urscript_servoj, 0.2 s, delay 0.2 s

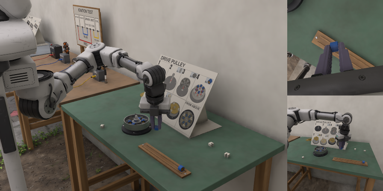R joints -37 105 86 119 -98 -94 44, 645 -135 109, 11 16 -98, 80 -60 -1, 14. Torso joints 627. Base. Camera 104 -1110 676, 42 83 -37, 89 -46 -4
servoj([-0.6470, 1.8389, 1.5024, 2.0830, -1.7033, -1.6437, 0.7758])
rq_move(221)
set_torso([0.627])
set_base([0.000, 0.000, 0.0000])

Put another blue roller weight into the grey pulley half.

servoj([-0.8251, 1.8169, 1.4816, 2.0834, -1.7563, -1.6286, 0.6356])
rq_move(226)
